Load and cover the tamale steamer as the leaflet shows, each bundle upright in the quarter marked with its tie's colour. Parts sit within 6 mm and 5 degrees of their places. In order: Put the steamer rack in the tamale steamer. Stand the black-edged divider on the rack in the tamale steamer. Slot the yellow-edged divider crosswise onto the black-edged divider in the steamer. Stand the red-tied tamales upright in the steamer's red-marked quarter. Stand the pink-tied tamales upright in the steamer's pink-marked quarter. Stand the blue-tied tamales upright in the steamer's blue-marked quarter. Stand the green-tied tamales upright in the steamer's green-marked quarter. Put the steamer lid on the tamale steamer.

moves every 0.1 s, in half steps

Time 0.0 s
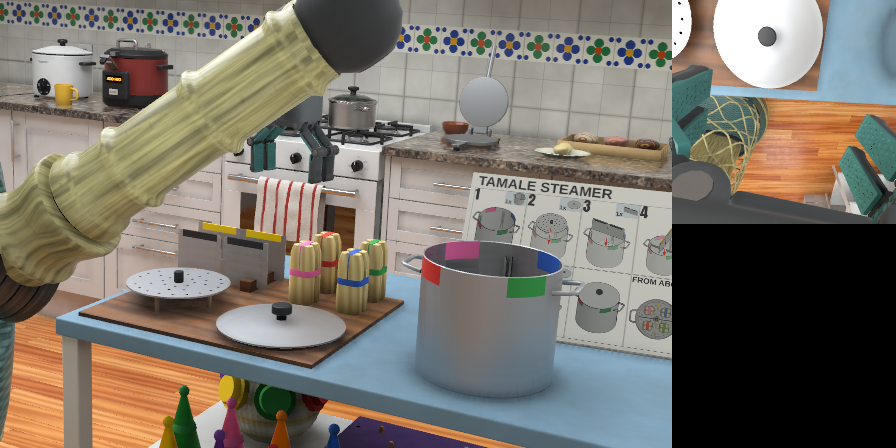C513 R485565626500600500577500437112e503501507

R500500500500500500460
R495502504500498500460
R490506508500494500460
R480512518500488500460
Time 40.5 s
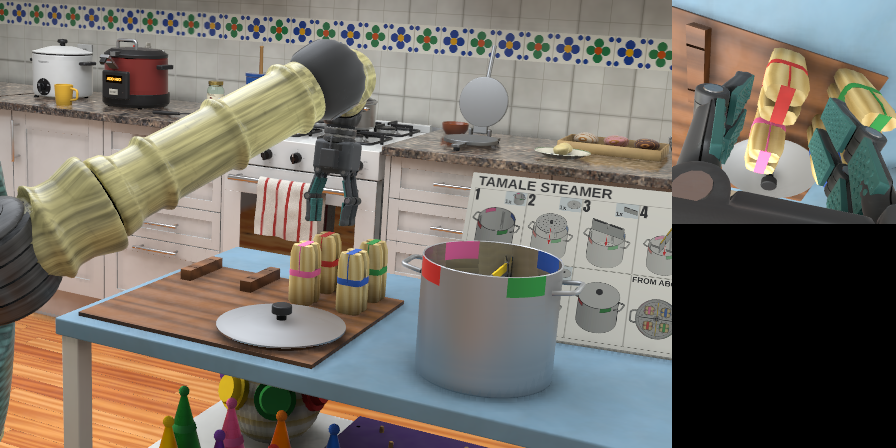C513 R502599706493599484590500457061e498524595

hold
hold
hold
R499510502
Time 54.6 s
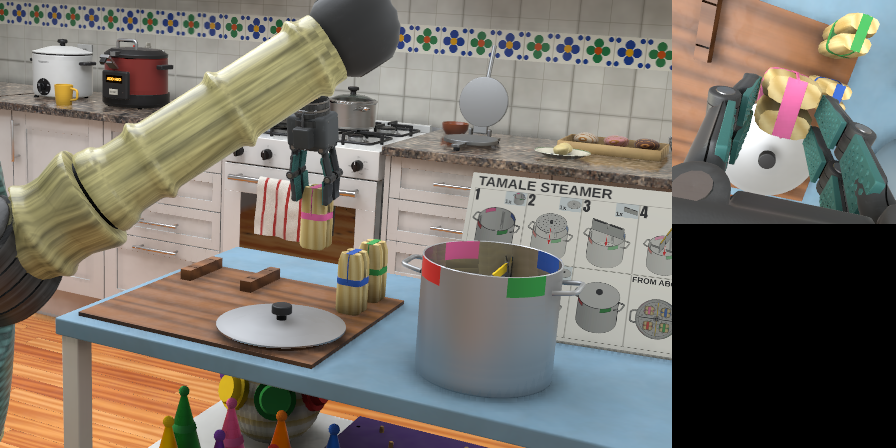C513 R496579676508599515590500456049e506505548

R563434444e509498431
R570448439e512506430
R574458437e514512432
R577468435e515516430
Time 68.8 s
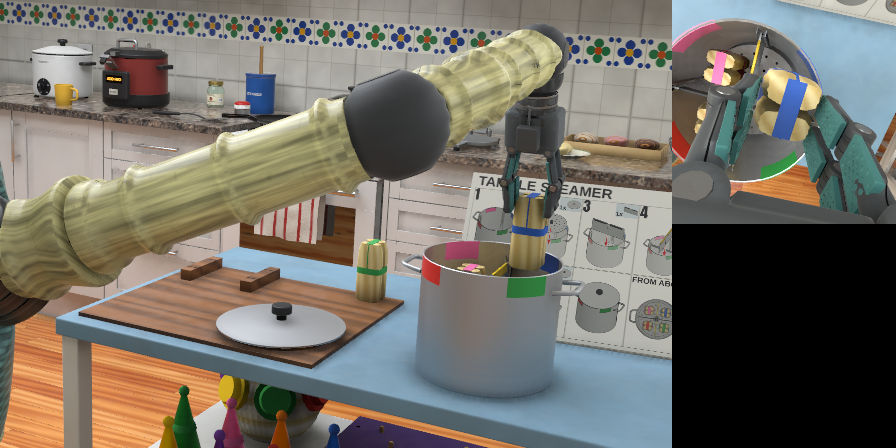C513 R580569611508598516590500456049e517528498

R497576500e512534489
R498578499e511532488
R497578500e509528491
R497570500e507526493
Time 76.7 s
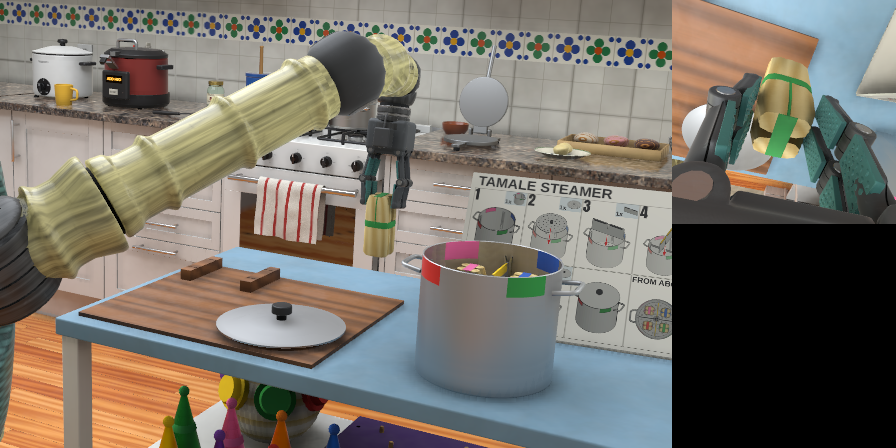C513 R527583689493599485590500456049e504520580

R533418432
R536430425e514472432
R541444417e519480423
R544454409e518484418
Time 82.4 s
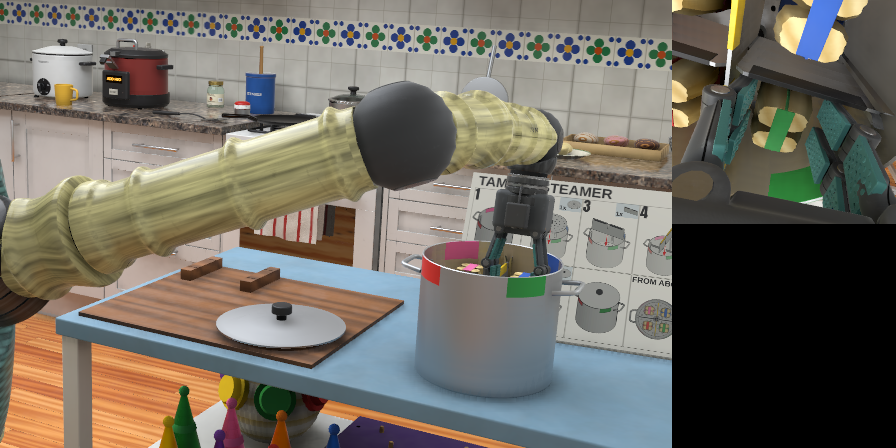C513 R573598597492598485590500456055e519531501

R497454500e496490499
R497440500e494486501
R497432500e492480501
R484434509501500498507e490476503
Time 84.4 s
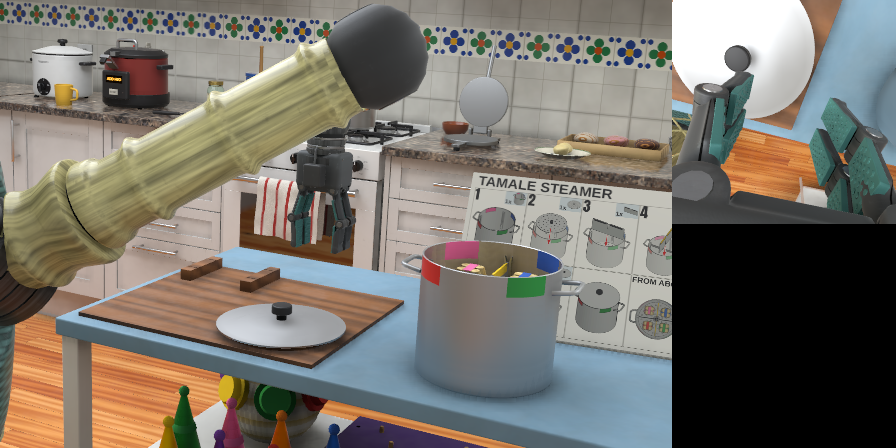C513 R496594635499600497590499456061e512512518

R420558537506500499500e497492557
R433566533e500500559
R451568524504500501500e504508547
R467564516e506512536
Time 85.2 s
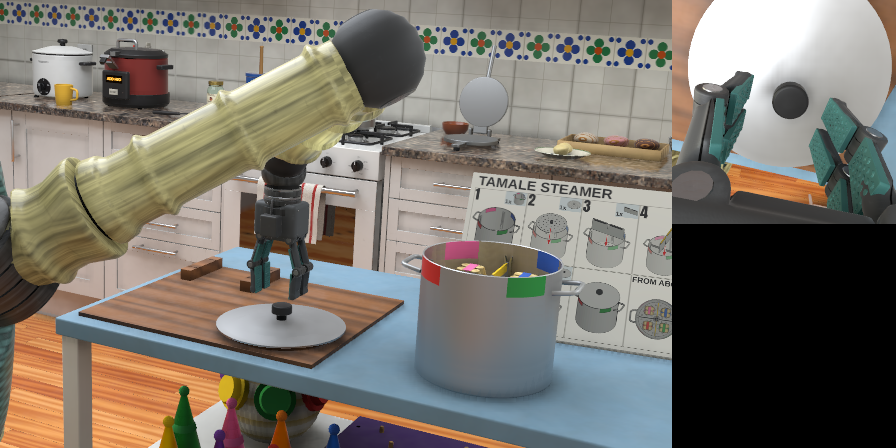C513 R482616642500600500590500456062e513513535

hold
hold
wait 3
R502500501
hold
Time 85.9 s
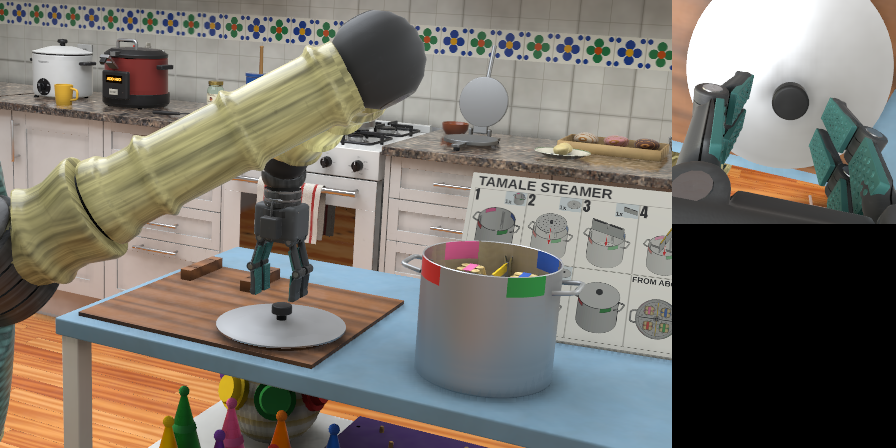C513 R482617642500600500590500456062e513513535

hold
hold
R503506500
R506516499
R506526499
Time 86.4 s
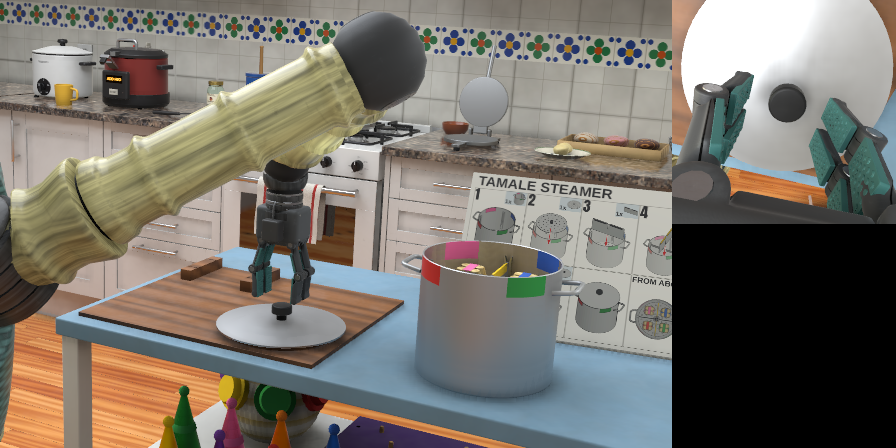C513 R482618642500600500590500456062e514514535

R503532500
R500528500e507514507
R498522499500500500460
R500512500501500498460
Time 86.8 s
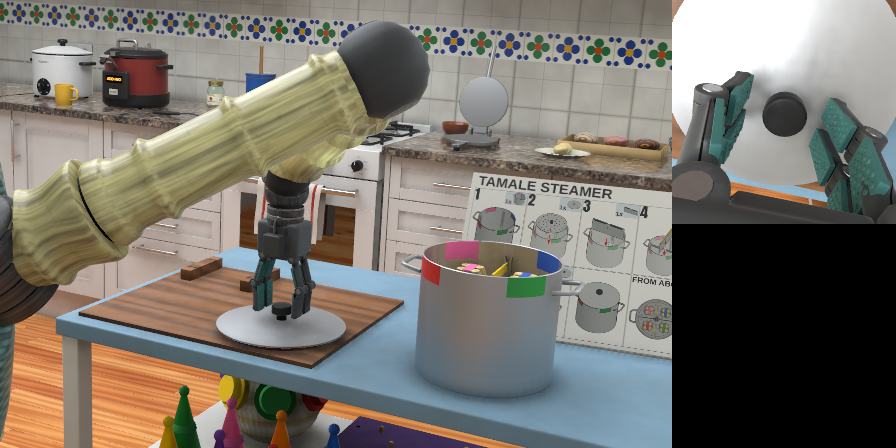C513 R483624642500600500590500456062e515516537

R500506500501500498460
R497500500500500500460
R498500499500500500490
R500500500500500500490
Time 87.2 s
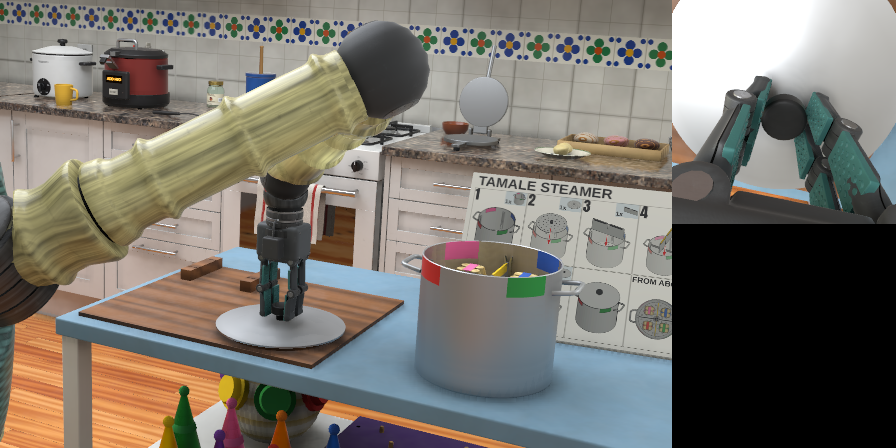C513 R483625642500600500590500456033e515516537

R500500500500500500490
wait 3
R500490500
R500474500
R500448500e494486481
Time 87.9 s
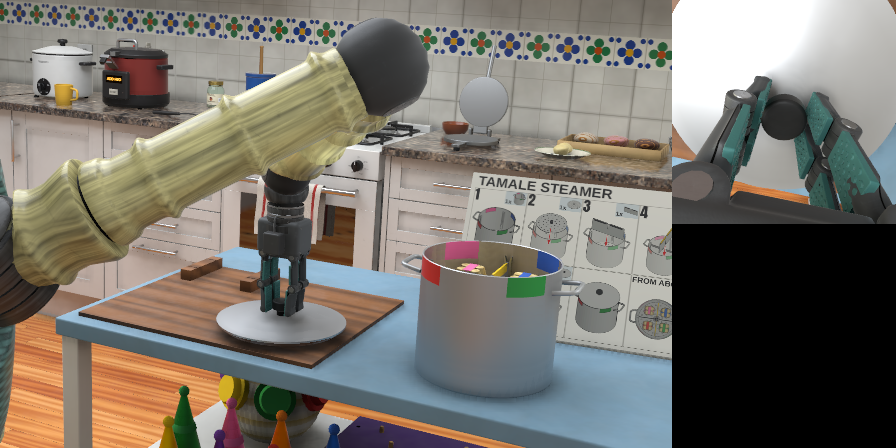C513 R483622642500600500590500456033e514515536

R503424500e492482473
R512408496e489478463
R522402493e487476459
R530402489e488480455
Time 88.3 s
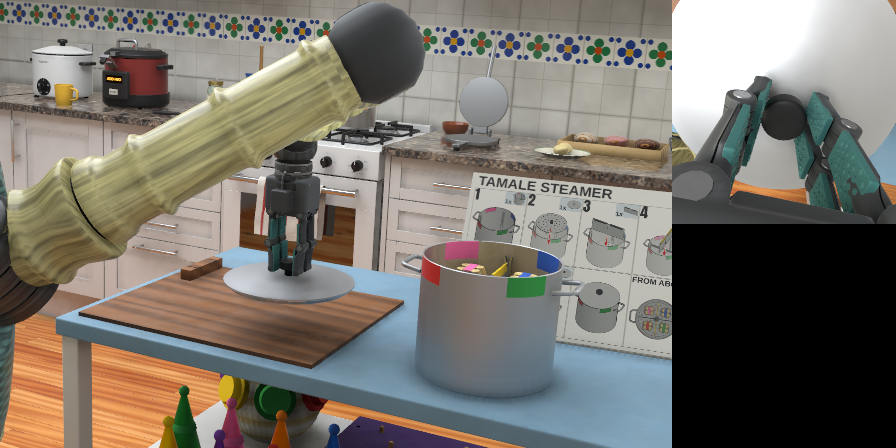C513 R487602641500600500590500456033e512511528

R539406486e490486454
R551414479e493492454
R563418476e496496453
R573428473e498504454
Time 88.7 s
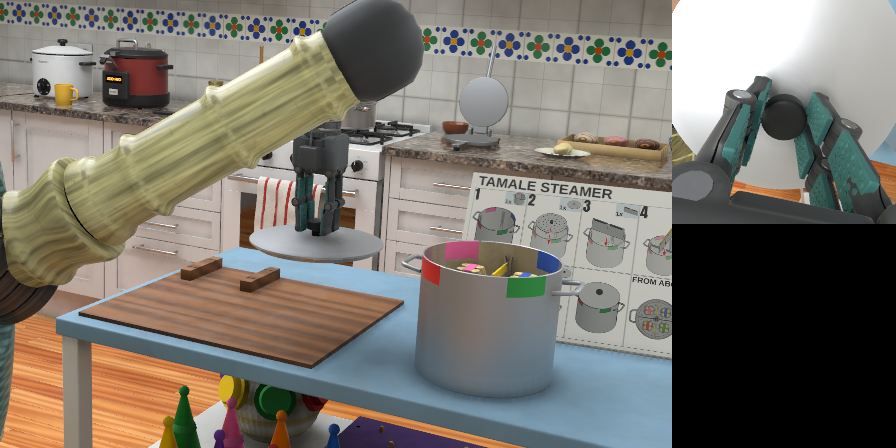C513 R499583636500600501590500457033e511509517

R577438471e500508458
R582450470e502512462
R589454467e504514463
R591466464e505516469
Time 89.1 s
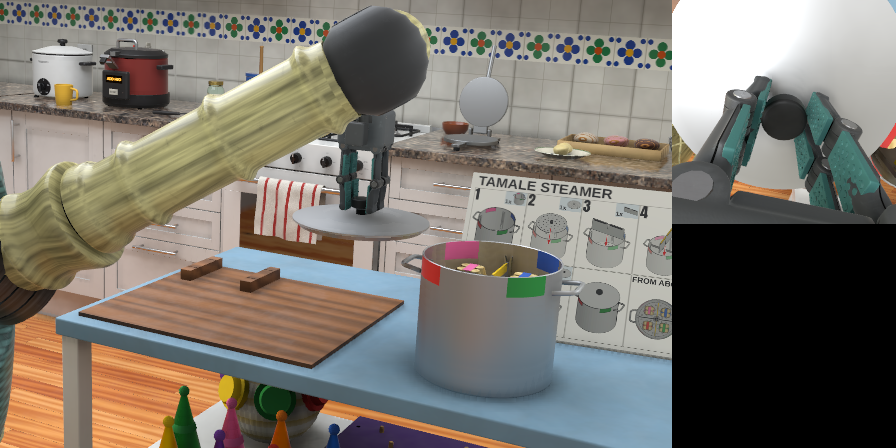C513 R515574629500600501590501457033e511512508

R594472463e505518472
R596478464e507520476
R597482463e507520480
R597488463e506518485
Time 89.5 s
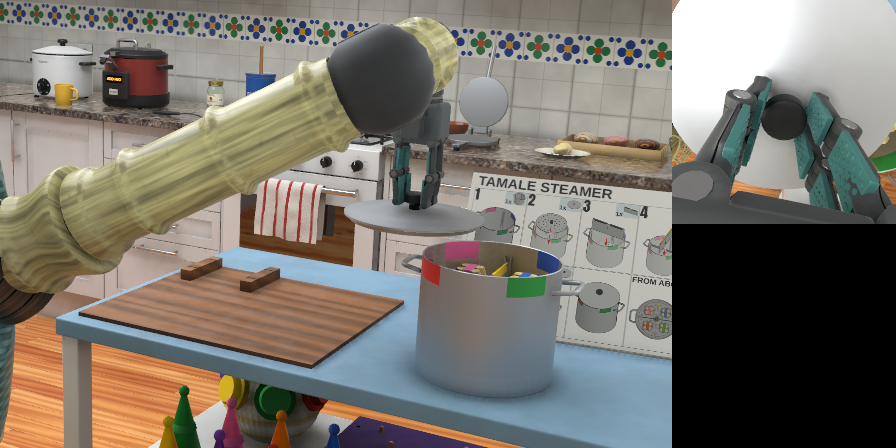C513 R538568620499600501590501457033e512516502

R597490463e506518487
R597494463e509516491
R594500463e508516496
R578506469e508514499
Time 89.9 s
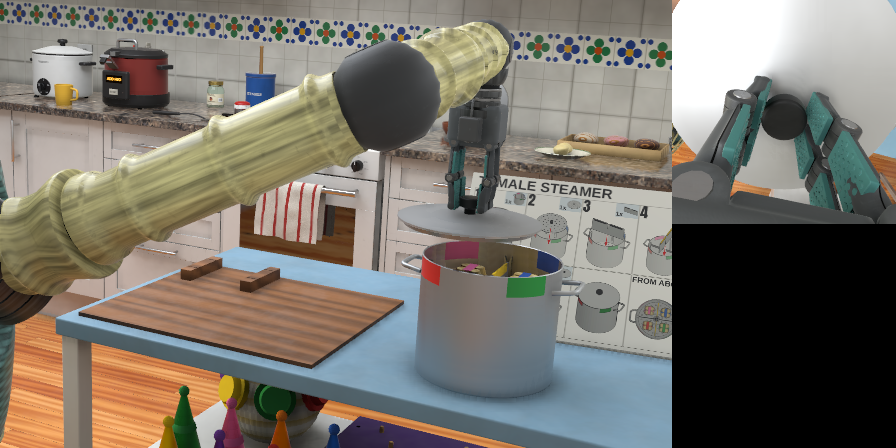C513 R559568612499600501590501457033e514520500

R557512479e507514500
R539520486
R523526492498500499500
R510532497
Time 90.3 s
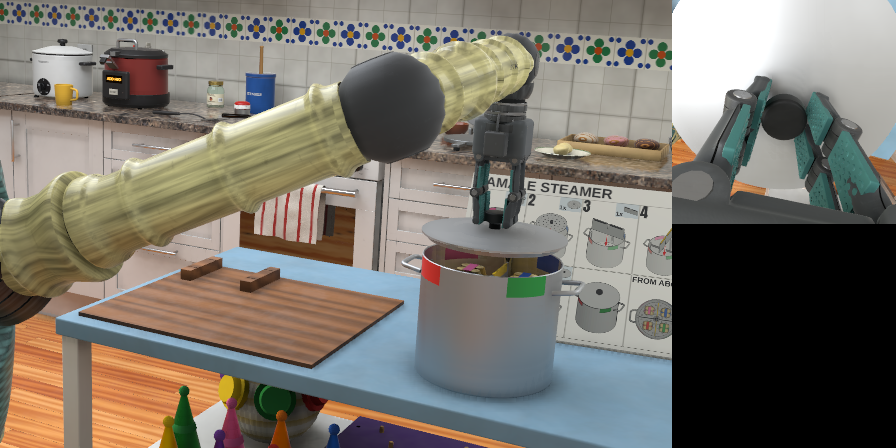C513 R566573609499600500590501456033e515523500

R503534500
R498530499
R497524500
R497518500
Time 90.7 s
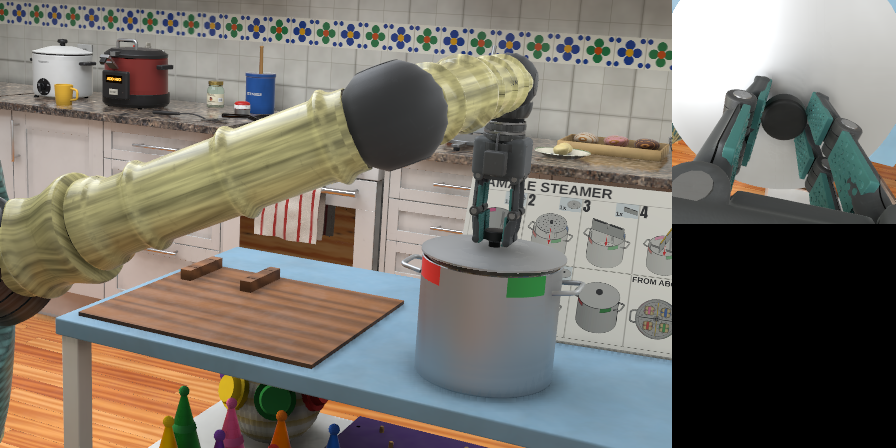C513 R567580609500600500590500457033e516525499

R497514500
R498508499
hold
hold
R499502502500500500528
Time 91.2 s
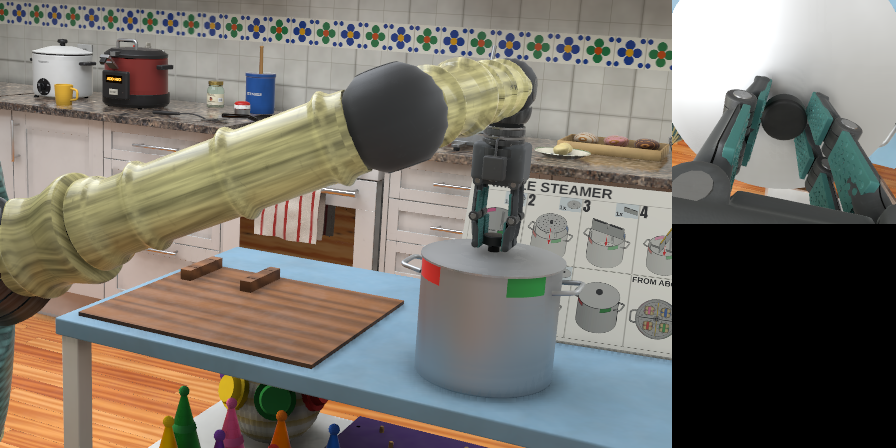C513 R566581609500600500590500457033e516526499

hold
hold
hold
R498496499
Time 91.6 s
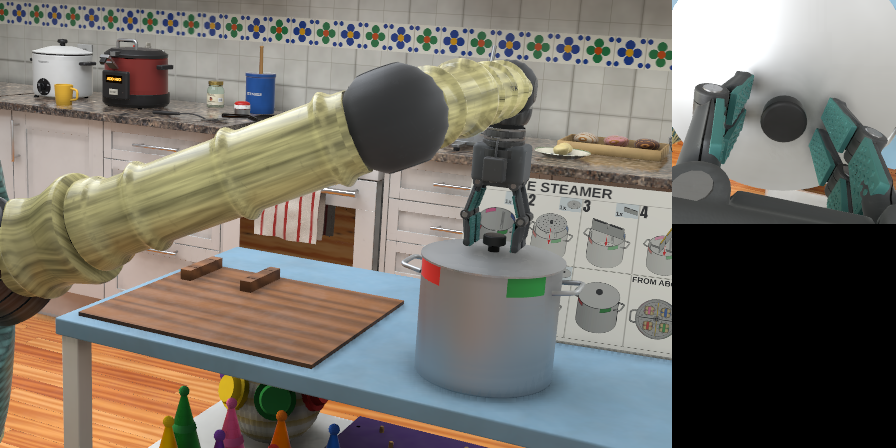C513 R567582609500600500590500457061e516526499

R500490500e501504498
R499478502
R497460500
R491442499500500500540
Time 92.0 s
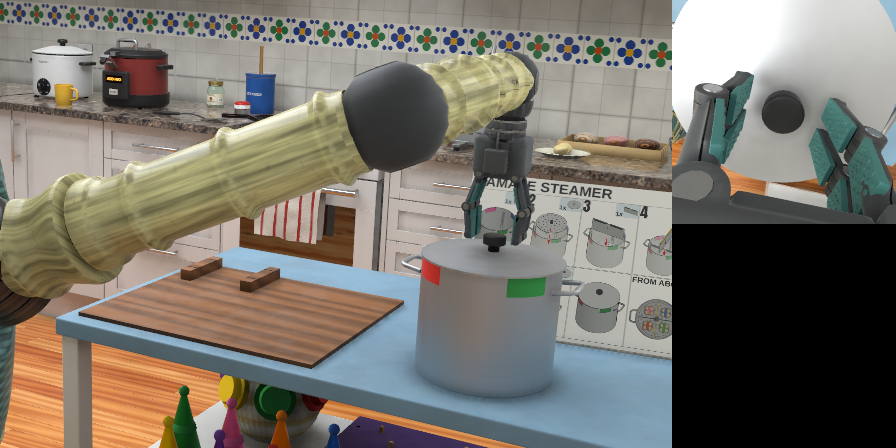C513 R567577609500600500590500457061e516525499

R476428496500500500540
R462424491498500499540e488480486
R458432490498500499530
R461448490
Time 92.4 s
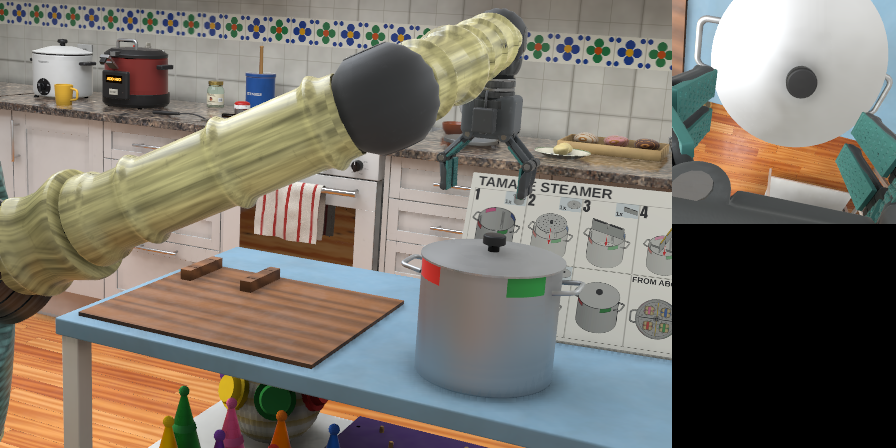C513 R560562607500600500590500456111e513520497

R471466492
R483478496
R493490500
hold
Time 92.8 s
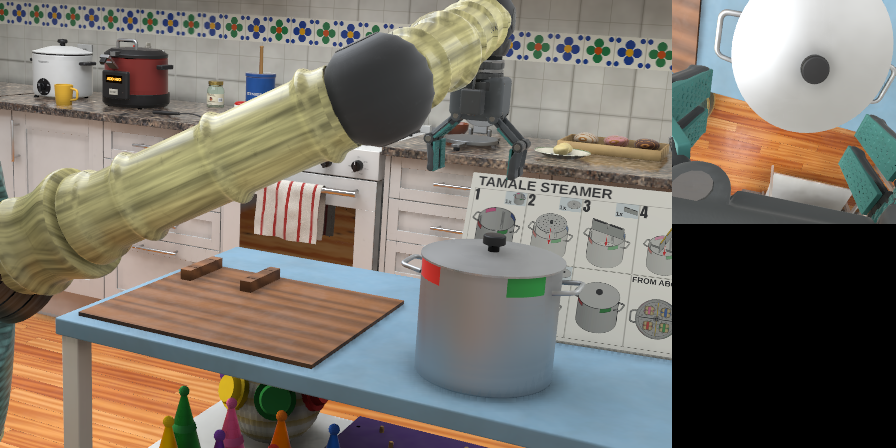C513 R556557606500600500590500457111e512518495

hold
hold
hold
hold
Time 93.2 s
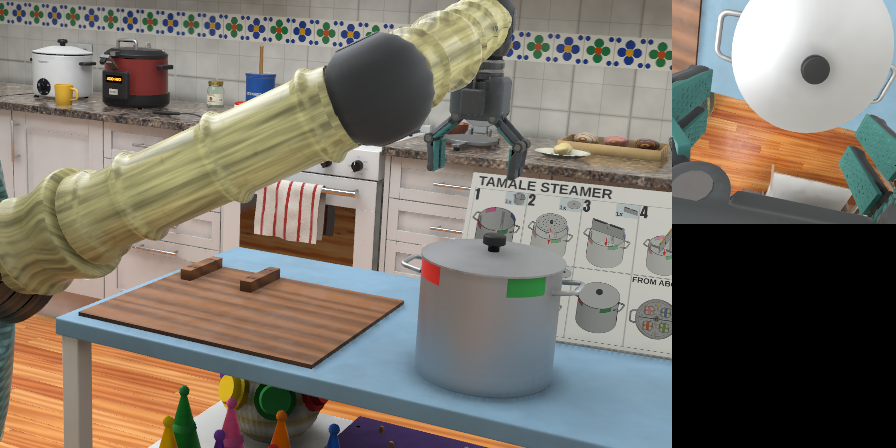C513 R556557606500600500590500457111e512518495

hold
hold
hold
R497498500
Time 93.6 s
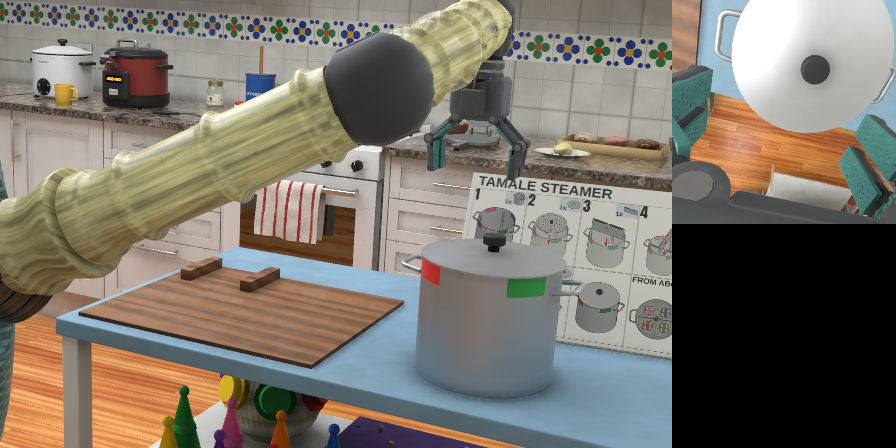C513 R556557606500600500590500457111e512518495

done
